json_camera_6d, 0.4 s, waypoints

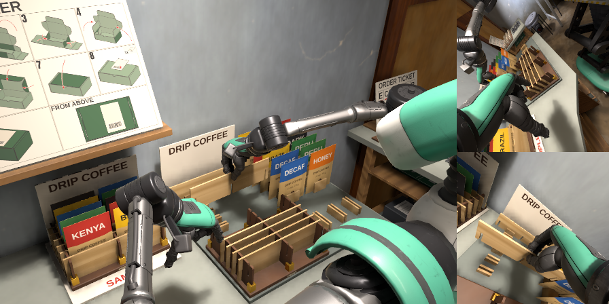R 10 59 1111, -9 79 61, -56 -55 62, 0, tips 15 40 124, 23 53 126, 6 53 125, -10 41 57, -21 41 52. L -65 193 833, -11 77 63, -82 29 -50, 72, tips 15 12 123, 15 -106 124, 6 -44 75, -10 -40 66, -21 -39 59. Base. Camera 784, 2 -85 -52
{"right": {"position": [0.010, 0.059, 1.111], "rotation": [-0.820, 0.287, -0.495, -0.565, -0.546, 0.619], "gripper": 0.000, "thumb": [0.015, 0.040, 0.124], "index": [0.023, 0.053, 0.126], "middle": [0.006, 0.053, 0.125], "ring": [-0.010, 0.041, 0.057], "little": [-0.021, 0.041, 0.052]}, "left": {"position": [-0.065, 0.193, 0.833], "rotation": [0.566, 0.573, -0.592, -0.817, 0.293, -0.497], "gripper": 0.072, "thumb": [0.015, 0.012, 0.123], "index": [0.015, -0.106, 0.124], "middle": [0.006, -0.044, 0.075], "ring": [-0.010, -0.040, 0.066], "little": [-0.021, -0.039, 0.059]}, "base": [0.000, 0.000, 0.000]}

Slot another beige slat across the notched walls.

{"right": {"position": [0.063, 0.084, 1.038], "rotation": [-0.825, 0.281, -0.490, -0.559, -0.533, 0.635], "gripper": 0.000, "thumb": [0.017, 0.057, 0.116], "index": [0.021, 0.043, 0.121], "middle": [0.005, 0.045, 0.120], "ring": [-0.011, 0.042, 0.057], "little": [-0.022, 0.042, 0.051]}, "left": {"position": [-0.065, 0.193, 0.833], "rotation": [0.566, 0.572, -0.594, -0.817, 0.291, -0.498], "gripper": 0.071, "thumb": [0.016, 0.011, 0.123], "index": [0.016, -0.105, 0.123], "middle": [0.006, -0.044, 0.075], "ring": [-0.010, -0.040, 0.065], "little": [-0.021, -0.039, 0.059]}, "base": [0.000, 0.000, 0.000]}
